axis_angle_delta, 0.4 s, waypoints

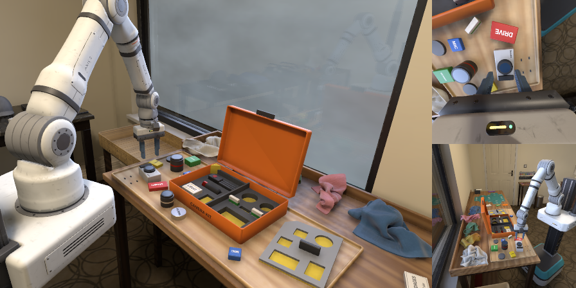R 538 34 118, 0 0 -100, -83 56 -1, 47. Camera -399 -601 645, 86 33 -39, 37 -93 5

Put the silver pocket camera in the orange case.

position: 0.3 0.7 -2.7; rotation: 1.00 -0.08 0.05 0.3; gripper: 7.2
